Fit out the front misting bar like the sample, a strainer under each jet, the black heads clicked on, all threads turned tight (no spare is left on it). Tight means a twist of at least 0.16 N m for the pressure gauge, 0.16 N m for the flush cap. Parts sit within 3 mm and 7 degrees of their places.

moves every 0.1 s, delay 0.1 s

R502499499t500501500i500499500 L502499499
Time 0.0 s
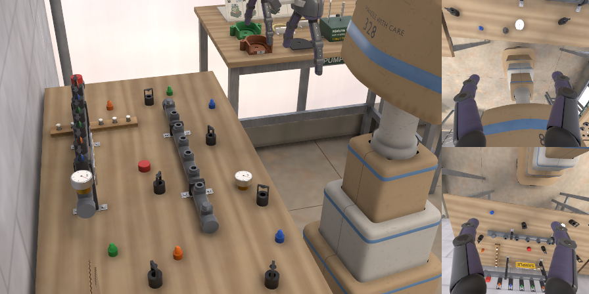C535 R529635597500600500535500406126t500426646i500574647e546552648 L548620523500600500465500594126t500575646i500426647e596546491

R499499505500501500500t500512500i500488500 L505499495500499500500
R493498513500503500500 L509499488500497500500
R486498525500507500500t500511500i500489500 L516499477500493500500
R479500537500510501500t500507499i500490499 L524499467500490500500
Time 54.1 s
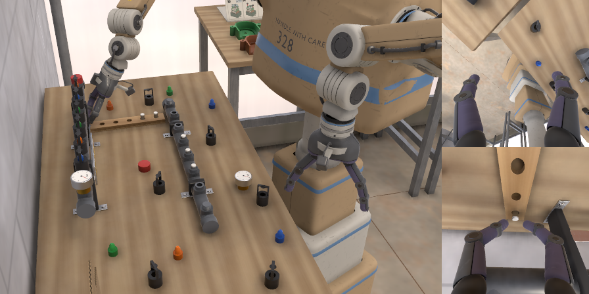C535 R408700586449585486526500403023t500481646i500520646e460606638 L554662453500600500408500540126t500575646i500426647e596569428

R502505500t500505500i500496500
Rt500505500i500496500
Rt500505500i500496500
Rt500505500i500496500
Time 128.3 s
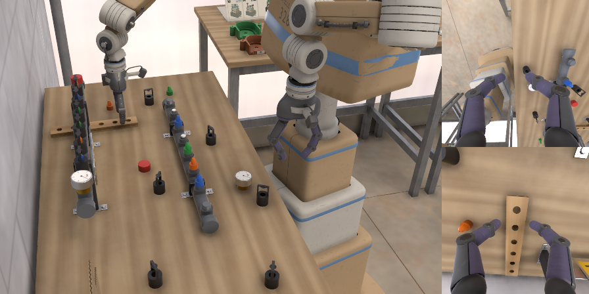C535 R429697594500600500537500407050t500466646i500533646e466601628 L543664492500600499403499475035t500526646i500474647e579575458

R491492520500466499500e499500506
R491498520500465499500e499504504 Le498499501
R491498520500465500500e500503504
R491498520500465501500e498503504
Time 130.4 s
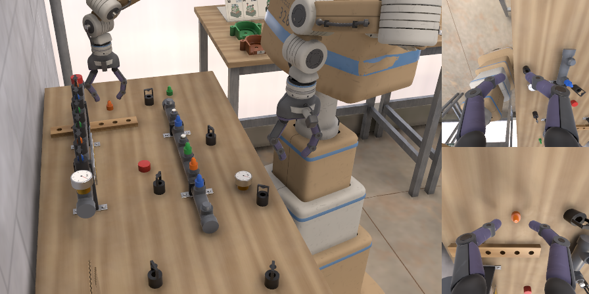C535 R417699616501600500597499524045t500469646i500530646e465607635 L543664492500600499403499475035t500526646i500474647e579574458

R503517501500500501500t500504500i500495500
R503513501t500505500i500495500
Rt500504500i500495500
Rt500504500i500495500
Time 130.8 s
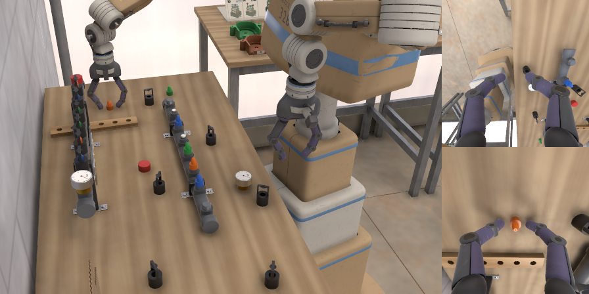C535 R417705617500600500597500524034t500474646i500525646e466611633 L543664492500600499403499475035t500526646i500474647e579574458

Rt500504500i500495500
Rt500504500i500495500
Rt500504500i500495500
Rt500504500i500495500
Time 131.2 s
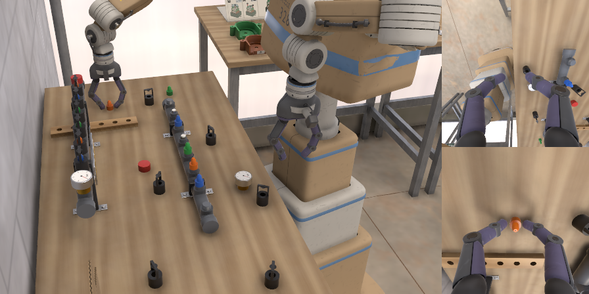C535 R417705617500600500597500524024t500479646i500519646e466611633 L543664492500600499403499475035t500526646i500474647e579574458

Rt500504500i500495500
Rt500504500i500495500
Rt500502500i500498500
R502493501t500503499i500494498
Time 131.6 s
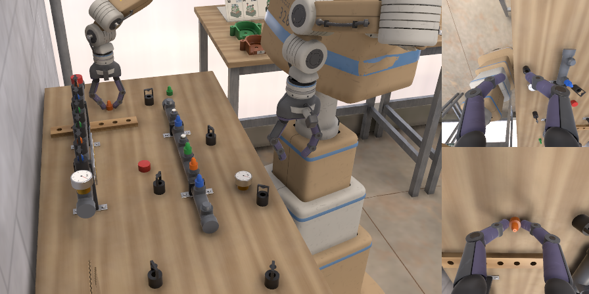C535 R417705617500600500597500524018t500482646i500516647e466611633 L543664492500600499403499475035t500526646i500474647e579574458

R502484501t500507497i500488495
R506470499t500510496i500484493
R511456496t500510496
R523455491t500511496i500485494
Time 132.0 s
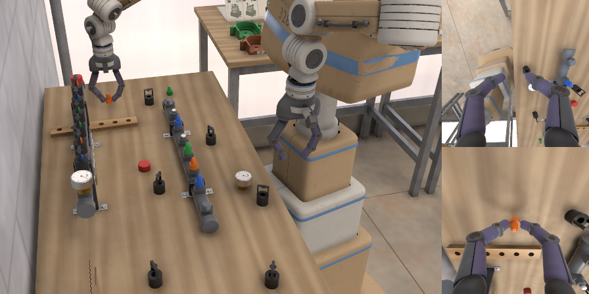C535 R419694616499600500597501524016t500482646i500515646e465602639 L543664492500600499403500475035t500526646i500474647e579574458

R540465482
R552478474
R557490471
R558498470e501491492
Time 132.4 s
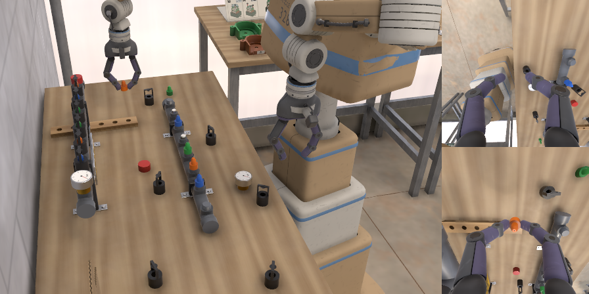C535 R438684606499600500597501524015t500483645i500515646e465594648 L543664492500600499403499475035t500526646i500474647e579574458

R559500469
R557499471
R555499472e501499476
R545500478e503494473
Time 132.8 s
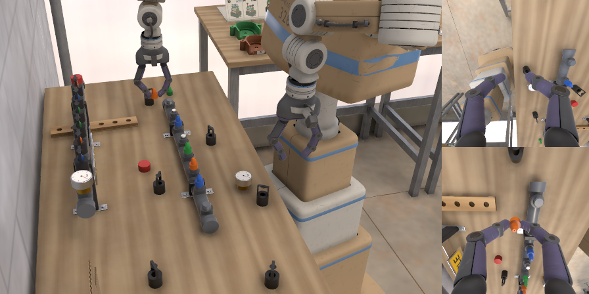C535 R461684593499600500597501524015t500483645i500515646e465591641 L543664492500600499403500475035t500526646i500474647e579574458

R532500485e503495479
R520500491
hold
hold
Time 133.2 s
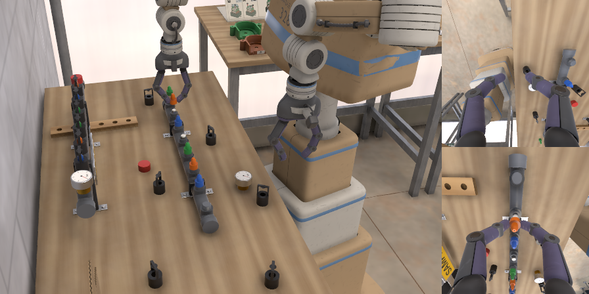C535 R470684588499600500597501524015t500483645i500515646e466590635 L543664492500600499403499475035t500526646i500474647e579574458

hold
hold
hold
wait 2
R500506501
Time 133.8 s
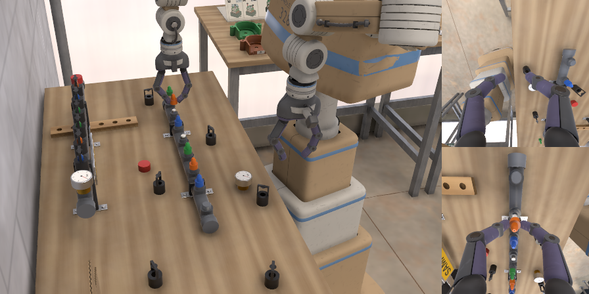C535 R470684588500600500597500524015t500483645i500515646e466590636 L543664492500600499403499475035t500526646i500474647e579574458

R500512501
R501513500
R501511501
R501509501
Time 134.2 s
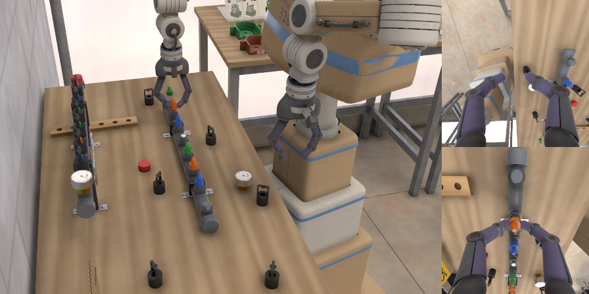C535 R470690588500600500597500524015t500483645i500515646e466594635 L543664492500600499403499475035t500526646i500474647e579574458

R501508501
R501505501
hold
hold
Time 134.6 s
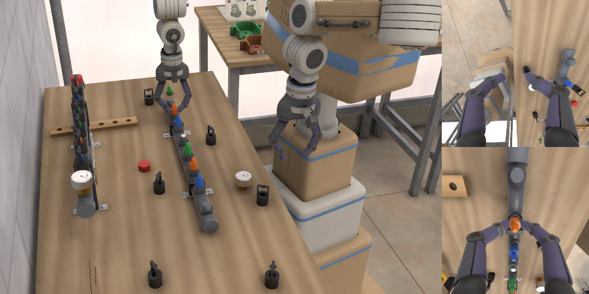C535 R470692588500600500597500524016t500483645i500515646e466595634 L543664492500600499403499475035t500526646i500474647e579574458

hold
Rt500508497i500489496
Rt500503499i500496499
R501499501t500499500i500501500
Rt500497500i500503500
Rt500495500i500505500
Rt500486500i500515500
Rt500489500
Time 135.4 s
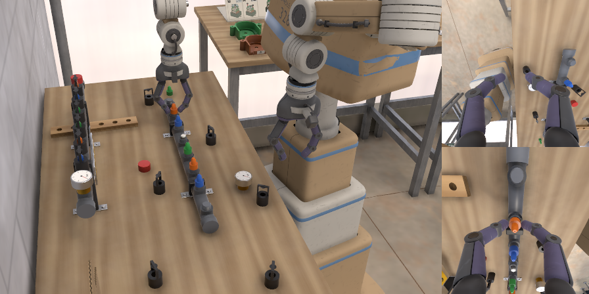C535 R470692588500600500597500524027t500477646i500521646e466595634 L543664492500600499403499475035t500526646i500474647e579574458

Ri500510500
Rt500498500
hold
R501497501
R501491502
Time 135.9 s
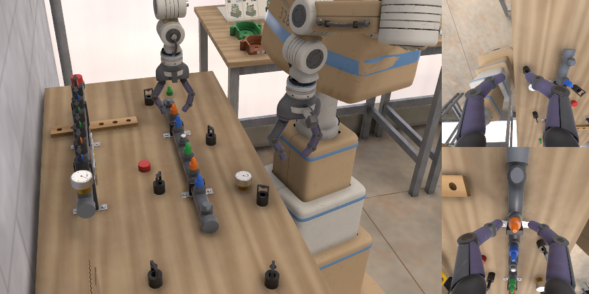C535 R470692588500600500597500524045t500469646i500530646e466595634 L543664492500600499403499475035t500526646i500474647e579574458

R500484505
R498486520
R495493538
R493497550
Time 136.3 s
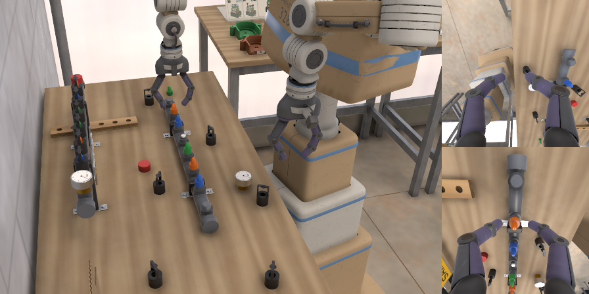C535 R469687594500600500597500524045t500469646i500530646e465592644 L543664492500600500403499475035t500526646i500474647e579574458

R493499556
R493499558e508498554
R492499558
R492499556
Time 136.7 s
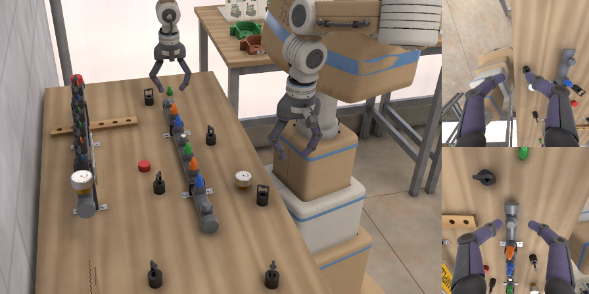C535 R466687617500600499597500524045t500469646i500530646e469592668 L543664492500600499403499475035t500526646i500474647e579574458

R493501554
R495511544
R496520533501500500500
R498521517
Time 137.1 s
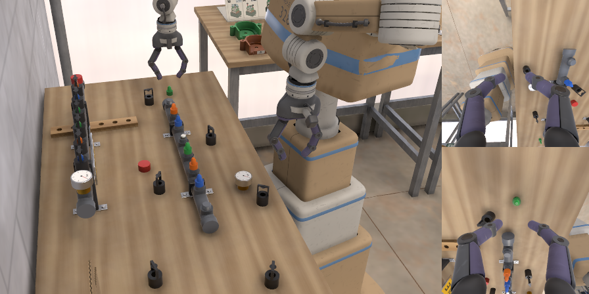C535 R463691638500600499597500524045t500469646i500530646e476596684 L543664492500600499403499475035t500526646i500474647e579574458

R500517506
R502509500e498509498
hold
hold
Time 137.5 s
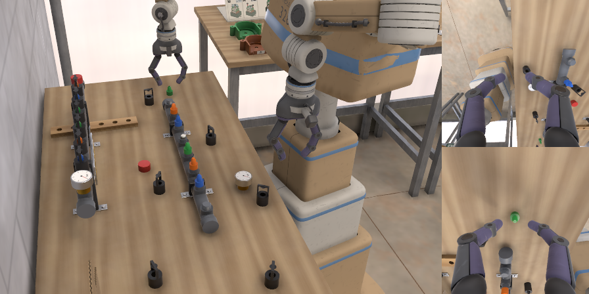C535 R462697641500600500597500524045t500469646i500530646e476600685 L543664492500600499403499475035t500526646i500474647e579574458

R501498500
R501500500t500504500i500495500
R500507499
R500514499t500504500
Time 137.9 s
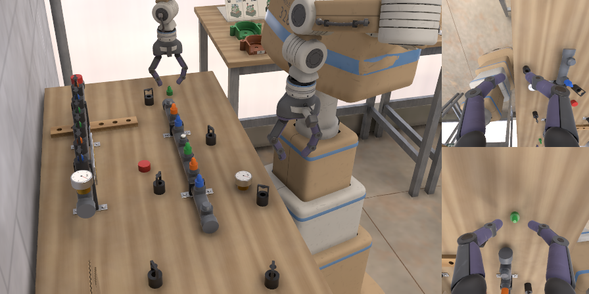C535 R462698641500600500597500524042t500471646i500529646e476600684 L543664492500600499403499475035t500526646i500474647e579574458

R501516499t500504500i500496500
R501514500t500504500i500496500
R501508500t500504500i500496500
Rt500504500i500496500
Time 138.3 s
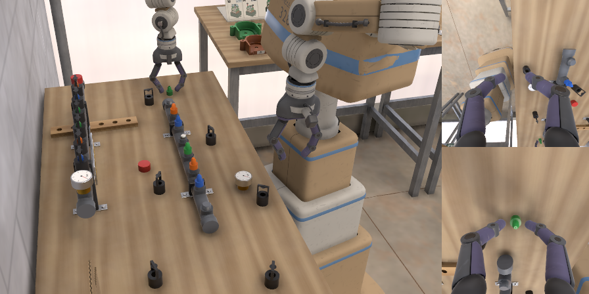C535 R462705641500600500597499524031t500476646i500524646e475603683 L543664492500600499403499475035t500526646i500474647e579574458

Rt500504500i500496500
Rt500504500i500496500
Rt500504500i500496500
Rt500504500i500496500
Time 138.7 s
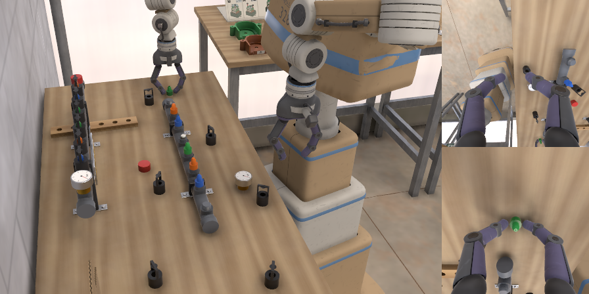C535 R462705641500600500597500524022t500480646i500519646e475603683 L543664492500600499403499475035t500526646i500474647e579574458

Rt500504500i500496500
R502497500t500501500i500499500
R502489500t500503499i500494498
R501478500t500506497i500488495
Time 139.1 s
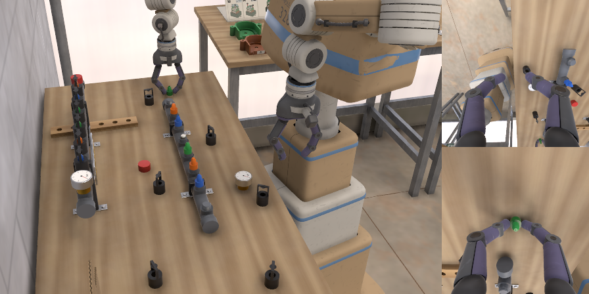C535 R462704641500600500597500524019t500483646i500518647e475603683 L543664492500600499403499475035t500526646i500474647e579574458

R501463500t500510496i500484493
R502451496i500485494
R505450483e496476491
R507454468t500510496e488471474
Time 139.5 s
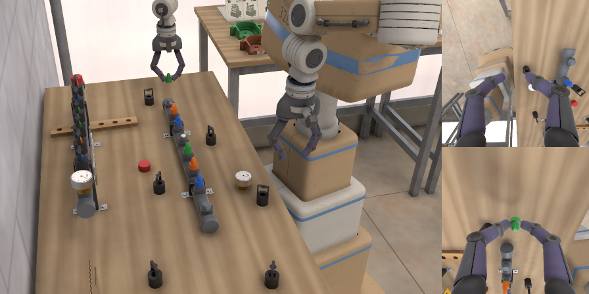C535 R463688640500600500597500524016t500483645i500516645e477595685 L543664492500600499403500475035t500526646i500474647e579574458

R509470453i500486495e481473456
R512486443e479480445
R513495439
R514498439
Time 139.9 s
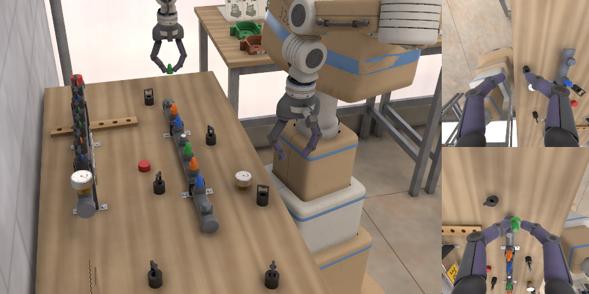C535 R466678619500600501597500524016t500484645i500516646e469586663 L543664492500600499403499475035t500526646i500474647e579575458

R514498438
R514499438
R513499439
R513499440e508500441
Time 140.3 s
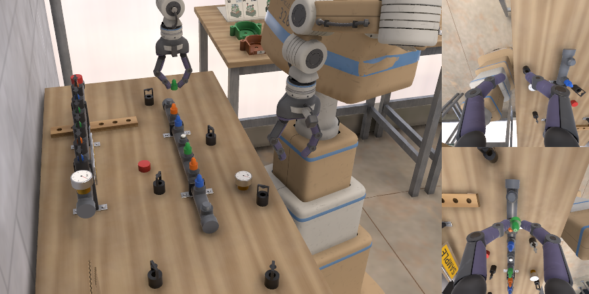C535 R471678592500600501597500524016t500484645i500516646e467586636 L543664492500600499403499475035t500526646i500474647e579574458

R513499439e514500440
R512499441
R512502445
R510506453
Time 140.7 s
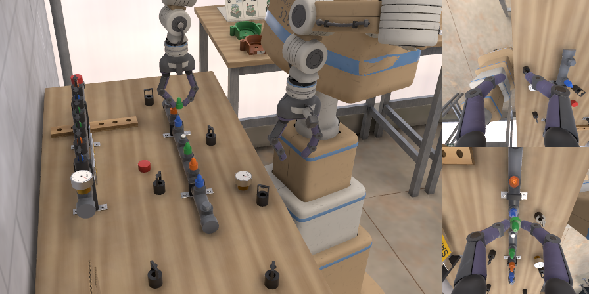C535 R477678565501600501597499524016t500484645i500516646e474587611 L543664492500600499403499475035t500526646i500474647e579574458

R506512471
R502516489
R499510499
R500503502
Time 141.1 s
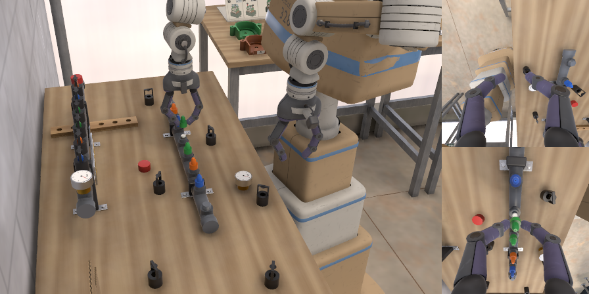C535 R479684554500600501597499524016t500484645i500516646e479592603 L544664492500600499403499475035t500526646i500474647e579574458

hold
hold
R500505502
R500512502
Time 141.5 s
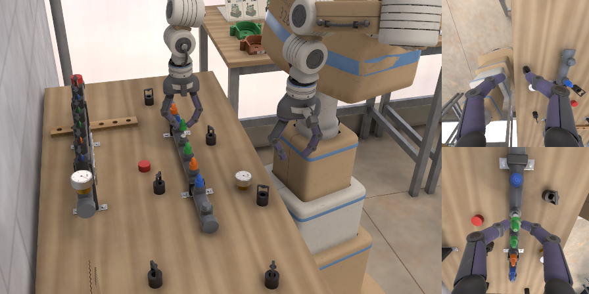C535 R479684554500600500597500524016t500484645i500516646e478592603 L544664492500600499403499475035t500526646i500474647e579574458

R500513502
R501510502
R501509502499500500500
R501508502
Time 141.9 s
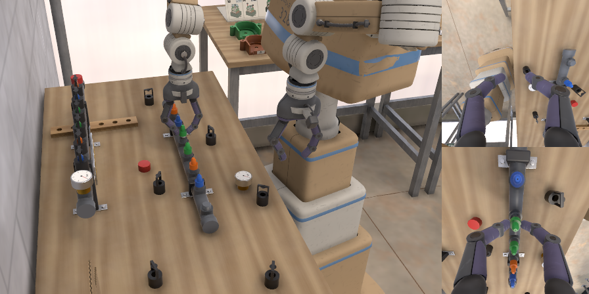C535 R479690554500600500597500524016t500484645i500516646e478596602 L543664492500600499403499475035t500526646i500474647e579574458

R500504502
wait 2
Rt500507497i500489496
Rt500502499i500496499
Rt500499500i500501500
Rt500497500i500503500
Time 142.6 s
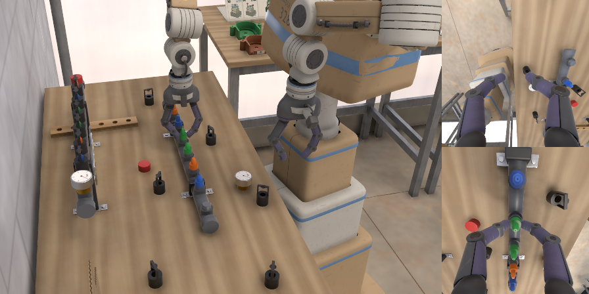C535 R478692554500600500597500524017t500483645i500517646e478597603 L543664492500600499403499475035t500526646i500474647e579574458

Rt500495500i500505500
Rt500482500i500518500
Rt500481501i500519501
hold
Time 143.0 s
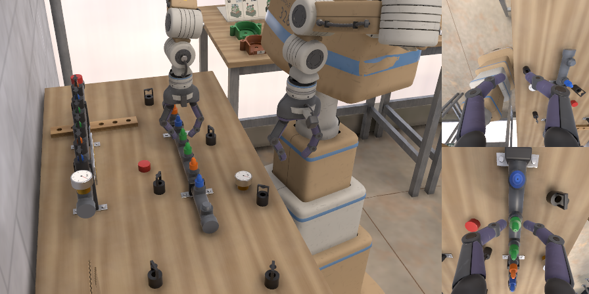C535 R478692554500600500597500524045t500468646i500530646e478597603 L543664492500600499403499475035t500526646i500474647e579574458

Rt500494500
hold
R501498501
R501490501
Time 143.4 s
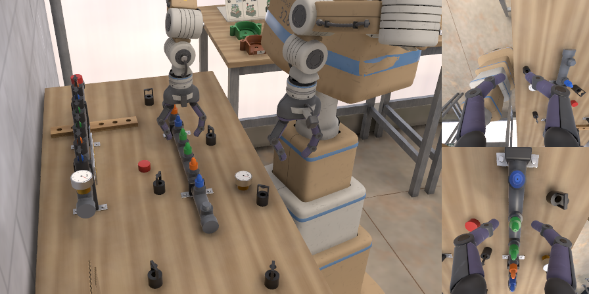C535 R479692554500600500597500524058t500462646i500537647e478597603 L543664492500600499403499475035t500526646i500474647e579574458

R502480503500499500500
R509470509500496500500
R518467516500491500500
R530478526500485500500e494480516
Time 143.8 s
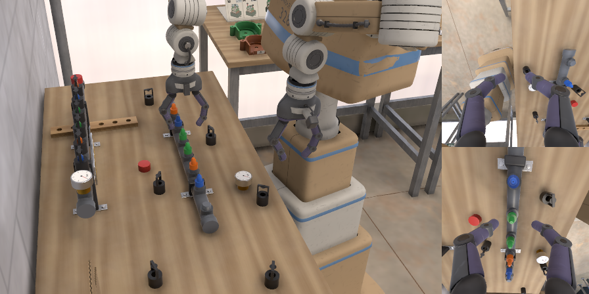C535 R482681557500600499595500530059t500462646i500537647e476589607 L543664492500600499403499475035t500526646i500474647e579574458

R539495533500481500500
R535515530501484500500
R525528521501489499500
R513529511501494499500
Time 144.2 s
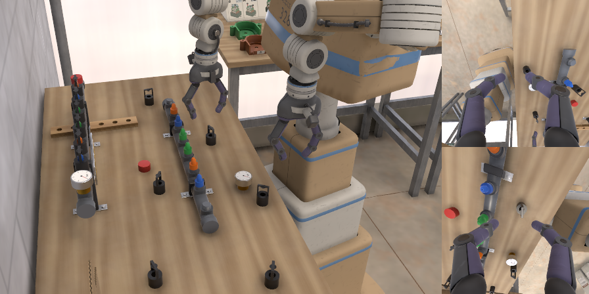C535 R496685568500600499586501551059t500462646i500537647e474591610 L544664492499600499403499475035t500526646i500474647e579574458

R504521505
R501511502
hold
hold
